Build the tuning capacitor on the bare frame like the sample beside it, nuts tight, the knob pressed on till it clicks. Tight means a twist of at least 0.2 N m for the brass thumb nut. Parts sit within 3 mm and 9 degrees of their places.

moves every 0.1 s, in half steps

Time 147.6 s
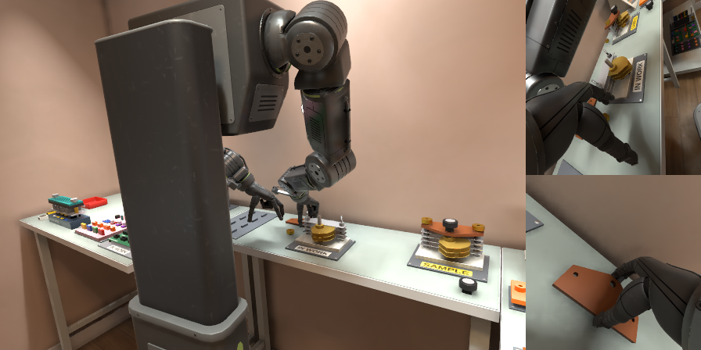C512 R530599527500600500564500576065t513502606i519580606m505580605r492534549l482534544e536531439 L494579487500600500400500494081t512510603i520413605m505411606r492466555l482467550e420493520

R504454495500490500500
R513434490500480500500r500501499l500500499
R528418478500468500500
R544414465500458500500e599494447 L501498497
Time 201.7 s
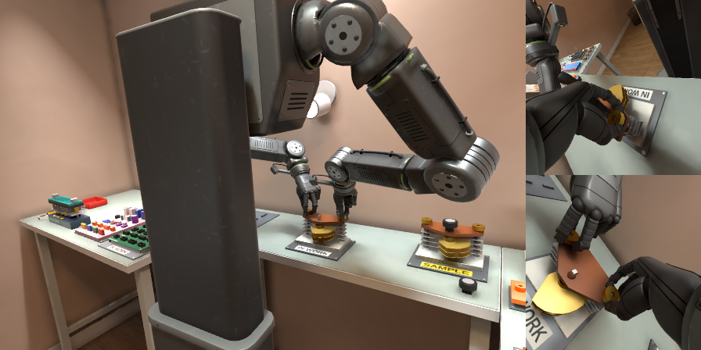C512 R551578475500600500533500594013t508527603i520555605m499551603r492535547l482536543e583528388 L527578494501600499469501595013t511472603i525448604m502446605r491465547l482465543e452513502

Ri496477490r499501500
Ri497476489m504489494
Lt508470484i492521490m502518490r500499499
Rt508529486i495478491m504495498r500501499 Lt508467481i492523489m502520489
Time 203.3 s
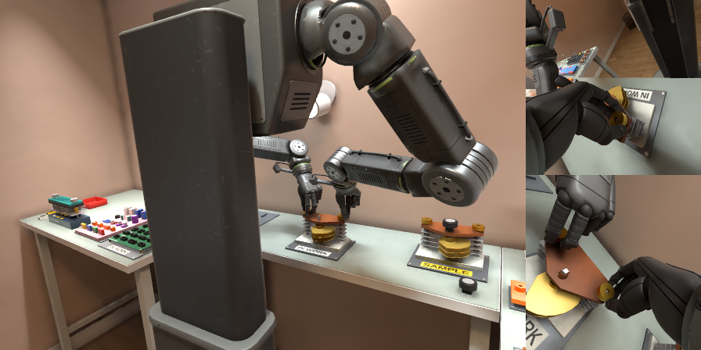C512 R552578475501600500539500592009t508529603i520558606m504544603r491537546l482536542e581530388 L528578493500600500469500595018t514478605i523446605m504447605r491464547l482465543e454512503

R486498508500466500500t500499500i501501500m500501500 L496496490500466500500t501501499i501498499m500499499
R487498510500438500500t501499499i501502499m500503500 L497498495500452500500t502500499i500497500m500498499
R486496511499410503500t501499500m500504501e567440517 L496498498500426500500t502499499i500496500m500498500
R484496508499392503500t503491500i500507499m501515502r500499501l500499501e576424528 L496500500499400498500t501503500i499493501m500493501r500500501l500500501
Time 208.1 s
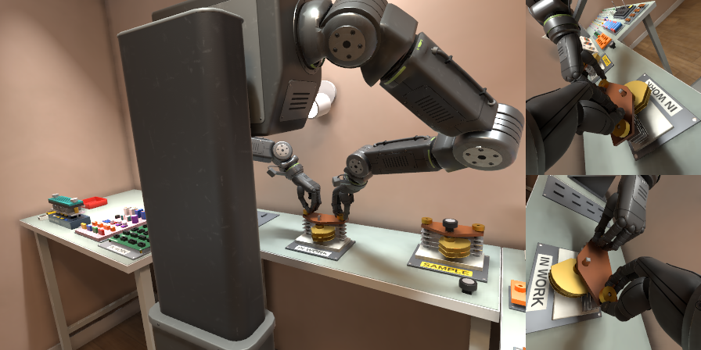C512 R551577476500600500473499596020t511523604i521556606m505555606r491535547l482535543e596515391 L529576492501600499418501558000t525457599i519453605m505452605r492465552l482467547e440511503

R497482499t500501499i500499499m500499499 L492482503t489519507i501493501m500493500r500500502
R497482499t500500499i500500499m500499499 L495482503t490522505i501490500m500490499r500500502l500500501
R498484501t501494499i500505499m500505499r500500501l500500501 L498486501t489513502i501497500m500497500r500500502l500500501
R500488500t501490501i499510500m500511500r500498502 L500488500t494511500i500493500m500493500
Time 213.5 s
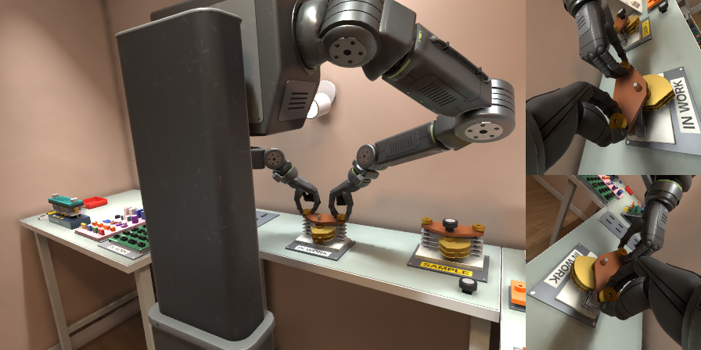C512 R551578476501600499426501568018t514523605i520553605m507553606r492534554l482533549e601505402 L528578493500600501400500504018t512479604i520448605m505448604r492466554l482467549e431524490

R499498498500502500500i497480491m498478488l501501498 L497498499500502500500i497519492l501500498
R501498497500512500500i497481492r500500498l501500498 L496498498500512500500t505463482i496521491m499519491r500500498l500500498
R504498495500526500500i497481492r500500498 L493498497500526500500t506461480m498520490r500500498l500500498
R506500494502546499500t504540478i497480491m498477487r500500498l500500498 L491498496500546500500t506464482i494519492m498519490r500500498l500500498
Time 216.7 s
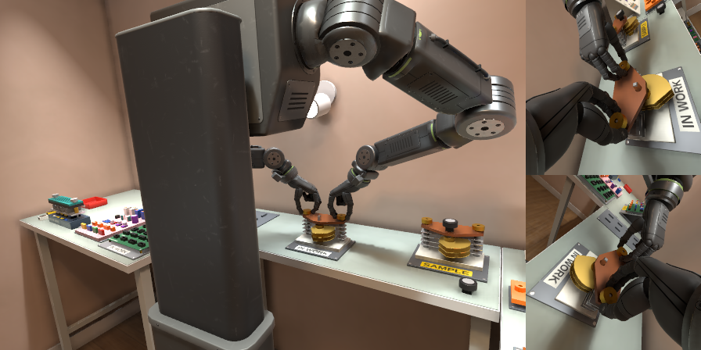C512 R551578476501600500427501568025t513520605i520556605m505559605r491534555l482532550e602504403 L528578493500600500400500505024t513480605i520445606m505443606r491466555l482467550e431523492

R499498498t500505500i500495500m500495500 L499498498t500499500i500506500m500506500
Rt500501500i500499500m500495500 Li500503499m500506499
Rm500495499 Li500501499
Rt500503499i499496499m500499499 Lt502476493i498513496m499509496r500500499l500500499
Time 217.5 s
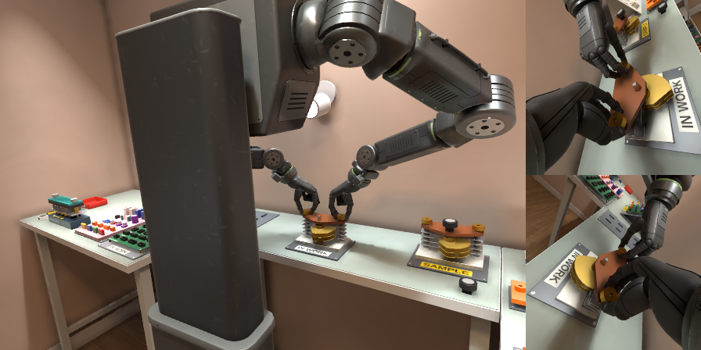C512 R551578476501600500427501568017t512523604i521553606m505553605r491534553l482532549e602503403 L527578493501600500400501505015t511477604i523449606m501450604r491466553l482467548e431523491

R503498498500524500500t506540477i495477489m499481490r500500498l501500498 L496498498500524500500t509455471i492526486m502521487r500500498
R506498494500544500500t507544473i500473487m499479489r500500498 L494498499500544500500t510452466i492529484m504523485r500500498l500500498
R505498492500562500500t506540477i500475488m498481490r500500498l500500498 L492498498501562502500i492530483m501524485r500500498l500500498
R503498489502574499500t507543473i496473487m498480489r500500498l500500498 L492498495501574502500t507453467i491531483r500500498
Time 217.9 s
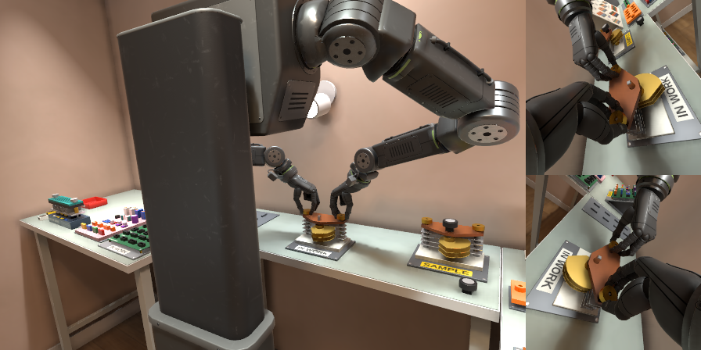C512 R551578476500600499446501584015t510525604i521554606m506553604r491534551l483533546e601506399 L527578494501600500405501530014t516475604i523446606m503449605r492466550l482466546e432520495

R501498490502580499500t509546469i494471485m498478487r500500498 L492498495501578502500i491532482r500499498l500500498
R502498492502582499500t512546468i494470485m498476486r500501498l500501498 L492498495500580500500t503455468i491534481r500499498
R503498493502582499500i494470484m499475485r500501498 L493500497500582500500
R503496493501582497500t517543469m498473484r500501498 L493500497501582502500
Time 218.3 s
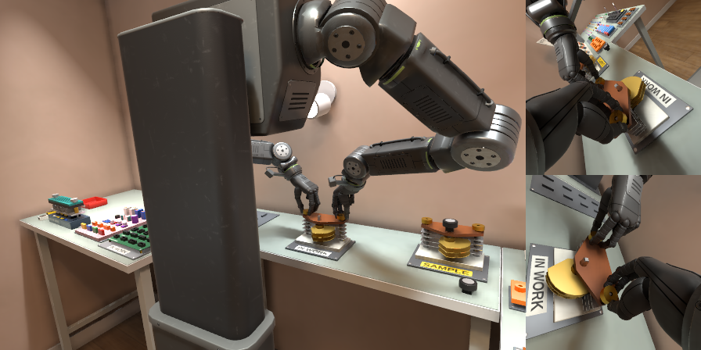C512 R551578476500600499488501599009t503531602i524553606m505552604r492535549l482533544e595516392 L527578494501600500427501568014t517474604i523446606m503449605r492465548l482466544e439516500

R500496493501578497500 L493498497501578502500r500499499l500499499
R499496494501558497500t519539471i491469482m499476485r500501499l500501499 L493498497501556502500
hold
Rt521538471i490468481r500501499
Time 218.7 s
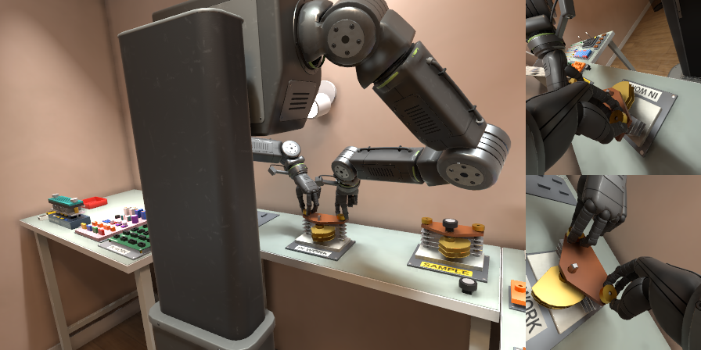C512 R551578476500600500517500598007t502532601i524553606m505551604r492536548l482534543e589523389 L528578494501600500450501586014t517474604i523446606m503449605r492464548l482465543e447515501

hold
Lt501455469i492535480r500499499
Rt522539470i490467480l500501500
hold
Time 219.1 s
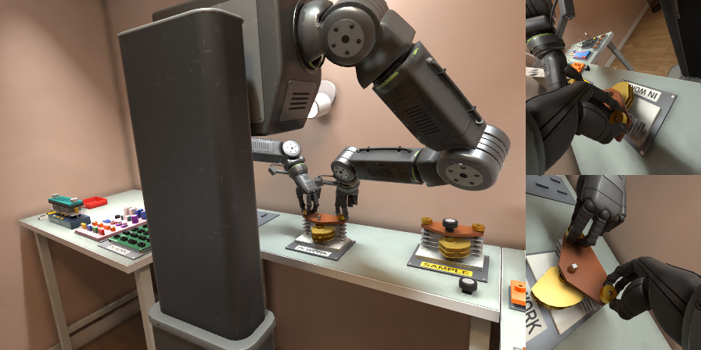C512 R551578476500600500518500598007t503532601i524553606m505551604r492536547l482535543e588524389 L528578494501600500450501587014t516474604i522446606m503449605r492464547l482465543e447515501

hold
Rt522539471m499478486 Lt502456470i493532482
Rt513521491i494483493m500489494 Lt499476490i496518493m501512494
Rt499500500i500500501m500499500 Lt500501500i500500501m500501500
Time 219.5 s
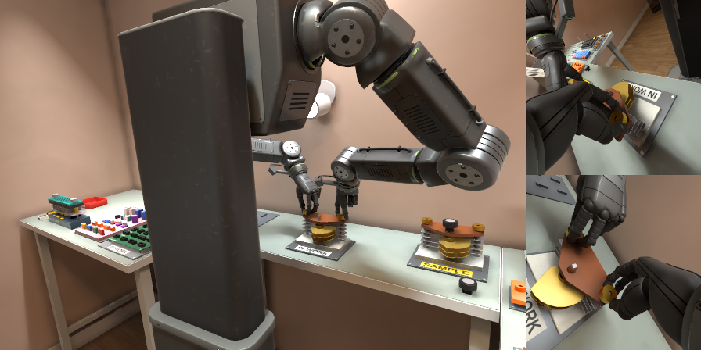C512 R551578476500600500518500598008t503531601i525553606m505552604r492536547l481535543e588523389 L528578494501600500450501587015t517475604i523446606m503449605r492464547l482465543e447515501

Rt500499500i500501500m500501500 Li500499500m500499500
Rt500498500i499502500m500501500 Lt499501500i499498500m500499500
Rt501498500i499501499m500500499 Lt500501499i499499499m500499499
Rt501497500i499502499m500501499 Lt500503499i499497499m500498499
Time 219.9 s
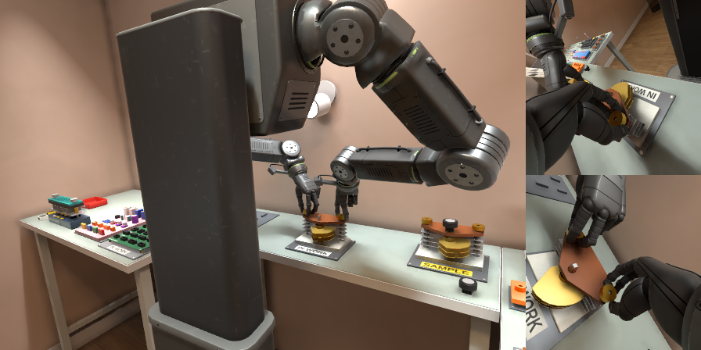C512 R551578475501600500518500598014t502530601i526557606m505555605r492536547l481535543e588523389 L527578494501600500450500587020t516477604i523443607m503445606r492464547l482465543e447515501

Rt504489502i499506499m500508500r500500502l501498502 Lt499508500i499493499m501492499r500501501l500501503
Rt507488502i496507499m500511500r500500503l500499502 Lt497507501i498493499m501490500r500502505
Rt507490502i495505499r500497504l500498504 Li498496500m502490500r500501504l501502503
Rt506495501i496501500m500502500r500498505 Lt498501501i499500500m502497500r500502504l501501504
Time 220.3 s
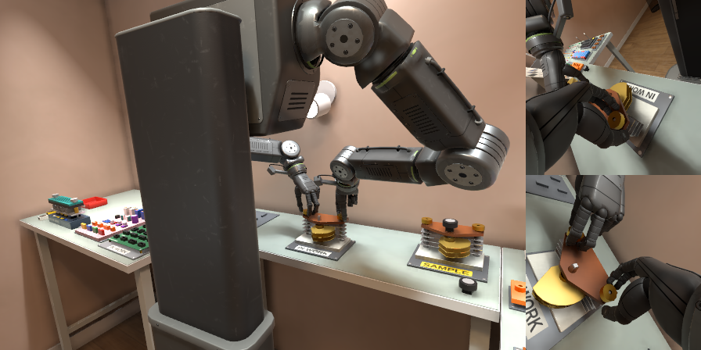C512 R551578475501600500518500598034t509518604i521564605m505566605r492534551l481533546e588523389 L526578494501600500450500587036t514484604i520436606m504434605r492465551l482467546e447515501

R498500501500486500500i498499500m500497500r500500503l500500501 L501500497500486500500m502502500r500501504
R497500507500464500500t502499501i499498501r500500503l501500501 L506500494500464500500t499499500m501504500r500501504l500500503
R495498508500438500500l501500501 L506500494500440500500
R496498505500420500500r500500502e550440528 L504498495500422500500
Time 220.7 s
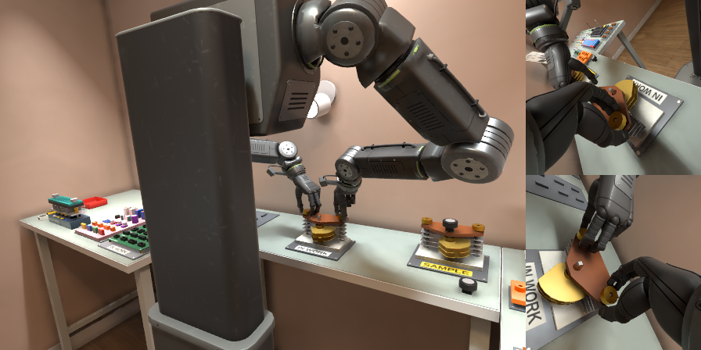C512 R551578476501600499497501600033t512516604i520562606m505562605r492534554l482533548e591521390 L527578493500600501433500574033t513483605i520437606m505438605r492467555l482467550e444516500

R498498501498412501500r500500501l500500501 L501498497499412498500
R497498499498408501500r500500501l500500501 L499498498499408498500
R499498498498406501500l500500501 L499498498499406498500
R499498498499406503500t501501500i500498500l500500502 L499496498499406498500i500502500
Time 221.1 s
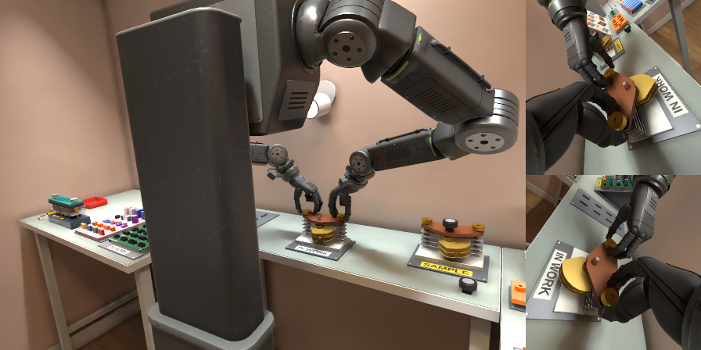C512 R550578476502600499447502585033t512516605i520562606m505562605r492534555l482533549e599509397 L528578493500600500405499531033t513483605i520437606m505438605r492466555l482467550e435518497

R502496499501426502500t501505500i500494500m500496501 L499496498501424497500t500495500i500507500m500505500
R502496499501454502500i500494500 L499498498501452497500
Rt500505500i500493500m500495500 Lt500495500i499507500m500505500
R499498498t500505500i500493500m500494500 Lt500495500i499507500m500505500
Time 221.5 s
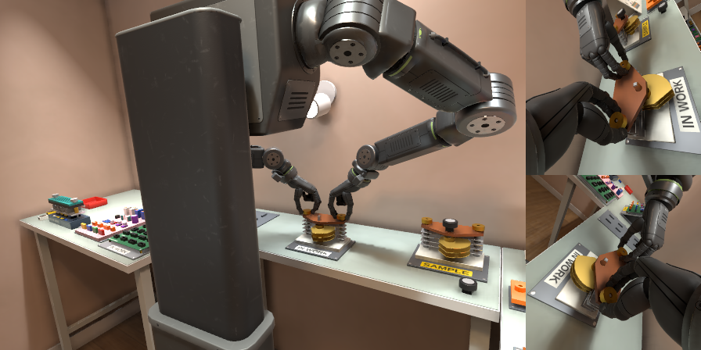C512 R551578476501600500426501568023t513521605i520556606m505558606r492534555l482533550e602502404 L528578493501600501400501504023t513479605i520445606m505443605r492466555l482467550e431522493

Rt499500500i500497500m501494500 Lt500500499i500507500m500505500
Ri500499499m501495500 Li500502499m500505500
Rt501513496i499491497m500495497 Lt500497500i500505499m500501500
Rt504534486i497481493m499486493r500500498l500500498 L499498498t502475492i498514495m500509496r500500499l500500499
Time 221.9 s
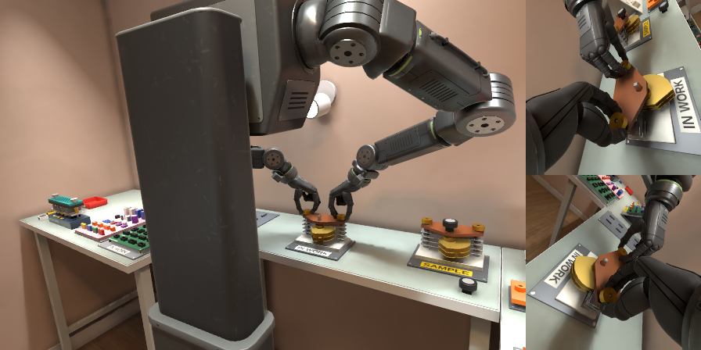C512 R551578476501600499426501568019t513522604i521554606m506554605r492534555l482533550e602502404 L528578493501600501400501504021t512480605i521446606m505446606r492466555l482467550e431522492

Rt507547471i495472487m498477486 Lt506457479i496524490m499518490r500500498l501500498
Rt506544474i495475488m499479488r500500497l501500498 L499498498t509450466i494530484m498524485
R502498499500508500500i495475488m499478488l501501498 L498498497500508500500t508455472i495528486m498521488r500500498l501499498
R503498498500520500500r500500498 L495498496500520500500t509452467i495530484m498522487r500500498l501500498
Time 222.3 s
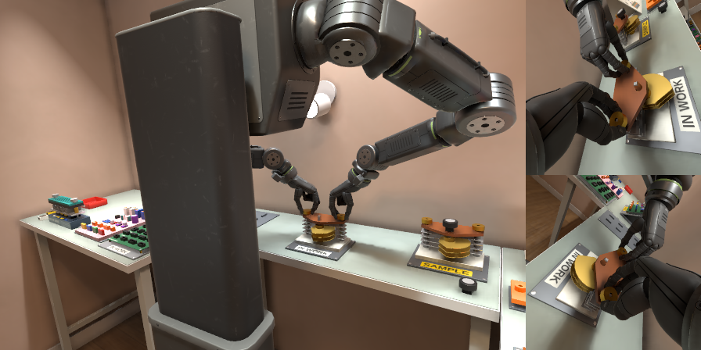C512 R551578476501600499428501569015t513524604i522552606m503552604r492534552l482534547e602502404 L527578494501600501400501506016t512476604i520447606m506448604r492466553l483467547e431522493

R504498495500538500500t507546469i494473486m501478487r500500498l500500498 L492498495500538500500r500500498
R503498493502556499500t507547467i493471485r500500498l500500498 L491498496500556500500i494531483r500500498l500500498
R503498493502570499500t508546467i493470484m501478487r500500498 L491500496500570500500r500500498l500500498
R503498493502578499500r500500498l500500498 L492500495501578502500
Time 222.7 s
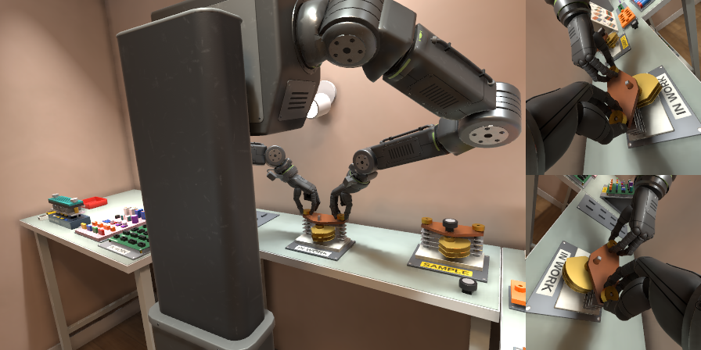C512 R551578476500600499451501587014t508526603i523552606m504554605r492534550l482534545e601507398 L527578494501600501406501535015t517474604i522446606m504447605r492467550l483467545e433518497

R504498495502582499500m500475486r500500498 L493498497501582502500t504456469m499523486r500500498l500500498
R505498497501582497500t514544469m499473484l500500498 L493498497501582502500
R505498497501582497500 L493498497500582500500i492533482r500499498l500499499
R507498496501582497500t519543469m498472483r500501499l500501499e454556486 L493498497501582502500
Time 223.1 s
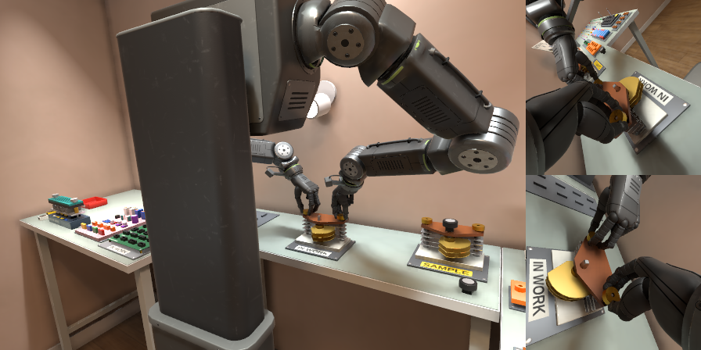C512 R550578475500600499494501600012t502528602i523549605m506556605r492534548l482534543e594517391 L527578494501600501431501572014t519473603i522445606m504448605r492466548l482466544e441515501

R507498496501568497500e462542493 L492498495499568503500t500458470
R508496495501544497500
Rt521543468i492473484m498471483r499501499 Lt499458471r499499499l500499499
L491498496501508502500
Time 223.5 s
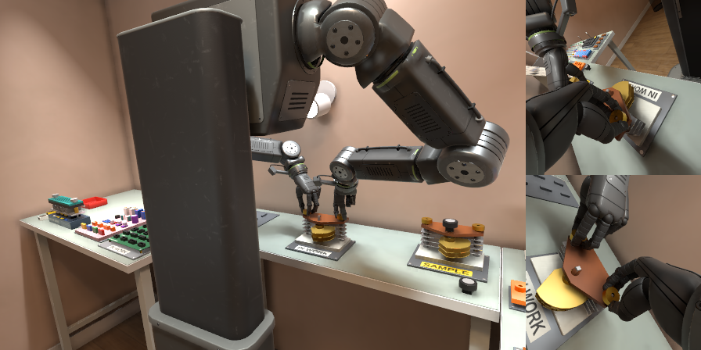C512 R550578476499600500517500599012t502528602i523549605m506556605r492535548l482535543e589522390 L527578494501600500449501586014t519473603i522445606m504448604r492466548l482466543e448514502

Rt523543467i492473483m498471482
R508498495498504497500
Lt497458471i493534481r500499500
Ri492472483r500501500
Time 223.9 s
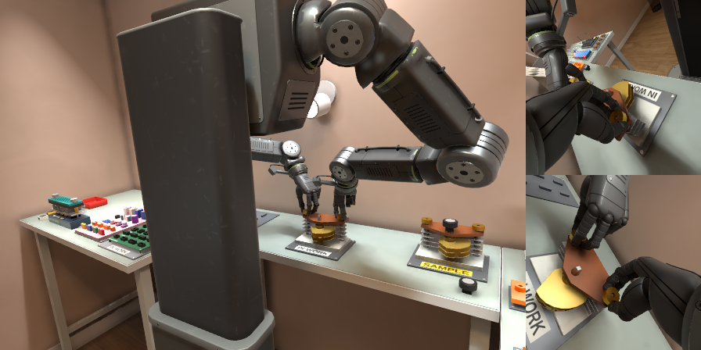C512 R550578476500600500517500599012t503528602i523549605m505556605r491535547l482535543e589523390 L527578494501600500450501586014t519473603i522445606m504448604r491465547l482465543e448514502

hold
Rt517532483i493480490m499479490 Lt498469484i495524490m501516491
Rt505508498i498495498m500495498r500499500 Lt498492498i499506499m501504499
Rt500499500i500501500m500501500r500499500 Lt500501500i500499500m499500500
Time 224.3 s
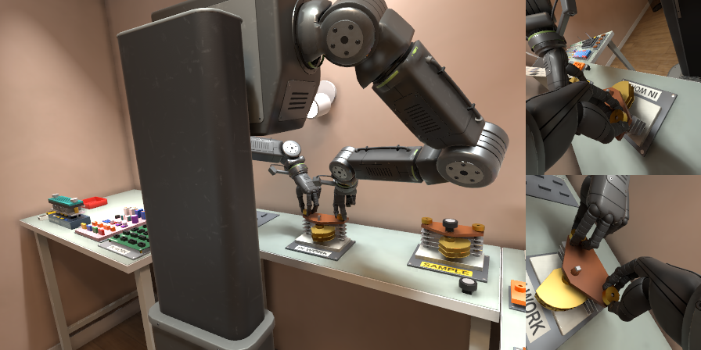C512 R550578476500600500517500598013t502527602i524550605m505557605r491536547l482535543e589523390 L528578494501600500450500586016t519474604i523444607m504447605r492464547l482465543e448514502

Rt500499500i500501500m500501500 Lt499501500i499498500m499499500
Rt500498500i499501500m500501500 Lt500501499i499499499m500499499
Rt500497500i499501500m500501500 Lt500502499i499498499m501499499
Rt503492501i498506499m500505500r500500501l500500501 Lt498507500i499495499m501494499r500500501l500500501
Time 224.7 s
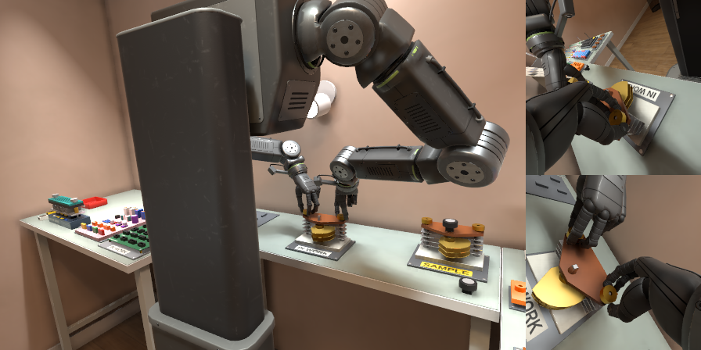C512 R551578475501600500518500598020t502525602i525555606m505559606r491535547l482535543e589522390 L527578494501600500450500587021t519476603i522441606m502444605r492464547l482465543e448514502

Rt506491502i496509499m500507500r500499503l501498502 Lt496508501i498494499m501490500r500500503l500502504
Rt507493502i496509499m500504500l500498504 Lt495507501i498496499m502490500r500501503l500501503
Rt506496501i495505499m500500499r500499506l500499503 Lt496503501i499500500m503496501r500502506l500501505
R500498500500492500500t504499501i498500500m500497500l500500502 L502500499500494500500m502502500r500501504
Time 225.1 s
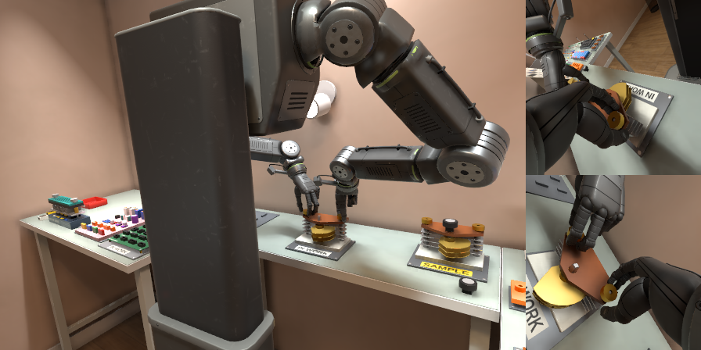C512 R551578475501600500519500598034t510517604i520564605m505564605r492534552l482533547e589522390 L526578494501600500451500587035t514483604i520437605m505434605r492466552l482467547e448514502

R499498506500472500500l501500501 L504500495500472500500i500502500m501504500r500500503l501501503
R498498508500448500500t502500500r500500502l501500501 L507500493500448500500t499500500r500500502l501501502
R496498505500428500500l500500501 L505498492499426498500l500500501
R497498502500414500500l500500501 L502498496499414498500l500500501
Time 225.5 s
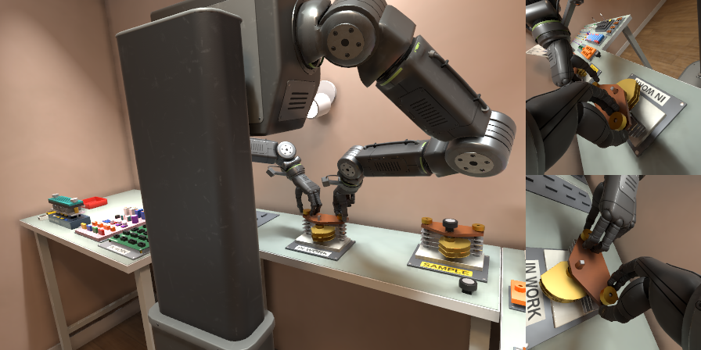C512 R551578476501600499490501599032t512517604i520562605m505562606r492534555l482533548e593518392 L528578493500600500428500569033t513483604i520438605m505438605r492466555l482467550e443515501

R497498499498408501500l500500501 L499498498499410498500r500500501
R499498498498406501500l500500501 L500498500499408498500
R499498498499406503500l500500501 L500496500501406497500
R502496499499416503500t500503500i500497500m500495499l500500502 L500496500501414497500t500497500i500504500m500504500
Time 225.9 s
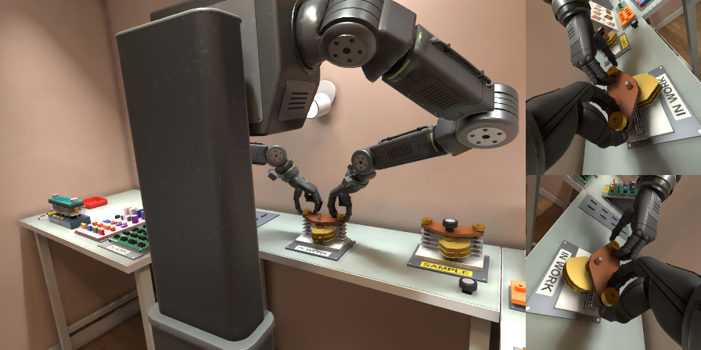C512 R550578476502600499446502584032t512517604i520562605m505562606r492534555l482533549e600507399 L528578493500600500405500530032t513483604i520438605m505438605r492466555l482467550e434517498

R503496501501444502500t500504500i500496500m500494499e517448550 L499496498501440497500t500495500i500505500m500505500
Rt500504500i500496500m500495500
R499498498500490500500t500504500i500496500m500496500 Lt500496500i500505500m500505500
Rt500504500i500496500m500496500 Lt500501500i500505500m500505500
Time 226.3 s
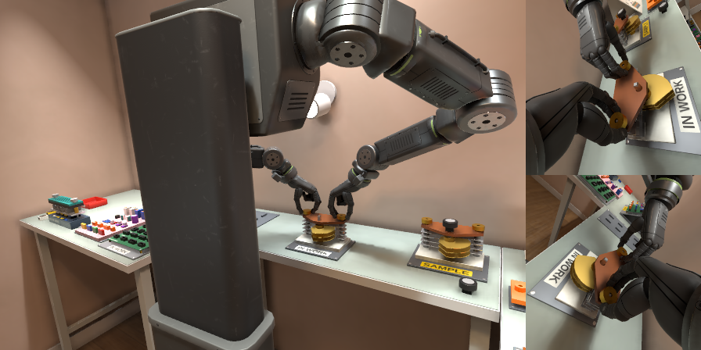C512 R551578476501600500427501568023t512521604i520557605m505555605r492534555l482533550e603501405 L528578493501600501400501504023t513480605i520444605m505444605r492466555l482467550e431521494

Rt500499500i500496500m500495500 Li500505500
Ri500496500m500500499 Lt500496499i500501499m500501499
Rt501504499i500499500m500498499 Lt502474491i498511496m499510495r500500499l500500499
Rt503526491i498489496m499488494r500500499l501500498 Lt505457478i497520491m499519490r500500497l501500498
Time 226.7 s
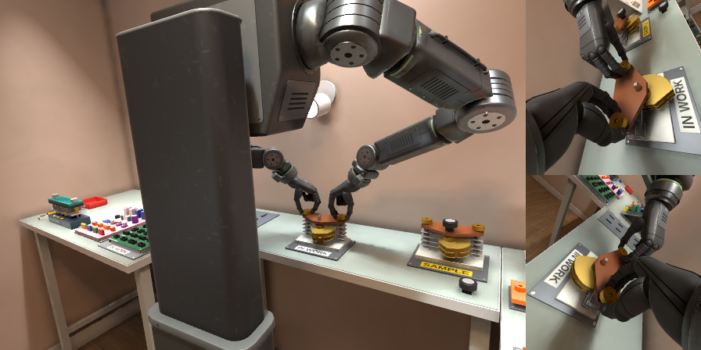C512 R551578476501600499427501568021t512521604i520555605m505555605r492534555l482533550e603501405 L528578493501600501400501504019t513478604i520446605m505446604r492466555l482467550e431521494

Rt505540481i497482492m499481491r500500497 Lt508452468i496526487m499524486
R499498498500504500500t505537482i497482493 L499498498500504500500t507454469l501500498
R501498497500514500500t506536482i498482493m499482491l501500498 L496498498500514500500t507453468i495526487m497526485r500500498l501500498
R504498495500528500500t507538480i498481492m498481490r500500498 L493498497500530500500i495526487m499524486r500500498
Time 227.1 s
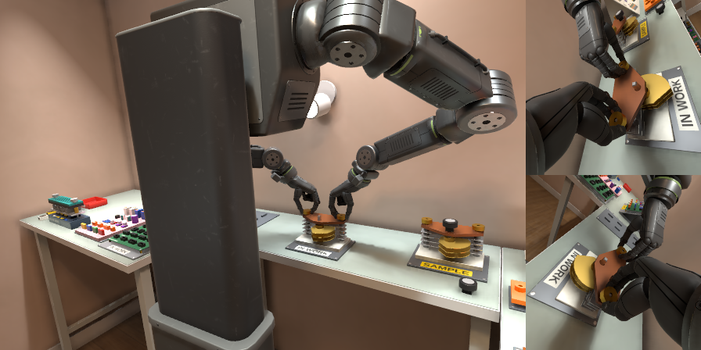C512 R551578476501600499429501571017t511524604i520554605m504553605r492534552l483533548e603501405 L527578493501600501400501508016t513476604i520446605m503448604r492466552l483467547e431520494

R505498492500548500500t507539479i498480492m499480490r500500498l500500498 L493498497500550500500r500500498l500500498
R505498492502564499500t509542474i496477489m499477487r500500498l500500498 L492498498500566500500
R505498492502576499500t511545470i496475488m499474485r500500498l500500498 L493498497500574500500t505455469i495529485r500500498l500500498
R502498492502580499500t513543470m500473484r500500498 L492500495501580502500t503457470r500500498
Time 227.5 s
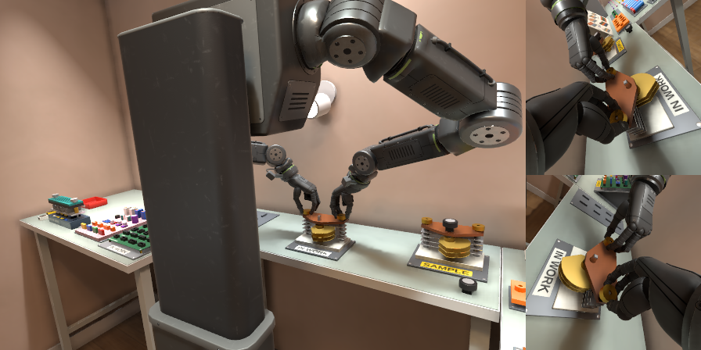C512 R552578476500600499457501590009t505531601i524555605m504551604r492533550l482533545e601507398 L527578494501600500409501542014t521473603i521444606m504449604r492466550l482467545e434515500

R497496492502582499500t515539472i491472486m500477485r500500498l500501498 L494498494501582502500
R497496492502582499500t518537473i493470484r500501498 L491498494501582502500t497458470i495532483m500521487r500499498l500499499
R491496489502582499500t515535474i494471487m500480488 L490498492500582500500t494459472
R490496487501574497500t513529478i494471486m499479488l500501499 L489498493500574500500t491459472i495533483m500516490l500499499
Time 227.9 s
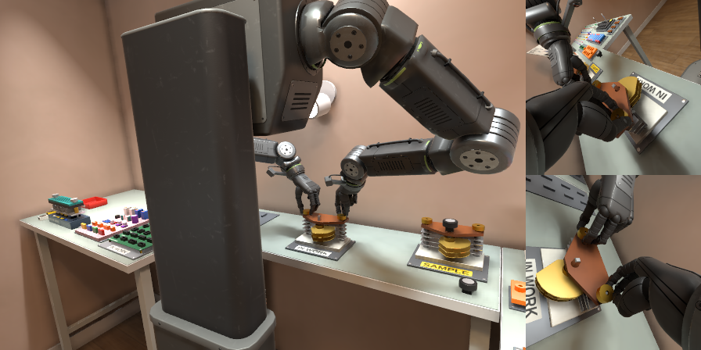C512 R552578476500600499501501600000t505544596i521553605m504547603r492534548l482534544e595517392 L528578495501600500436500577010t527471602i519443606m504454603r492465548l482466544e442513502

R490496487501552497500t513528479r500501499 L487496491500554500500
Ri493471486m499476485 Lt488460472i496534482r499499499l500499499
Rt513524481i493471485m498473482 L486496492t494460471i496530486m500517489
Rt508515488r499501499
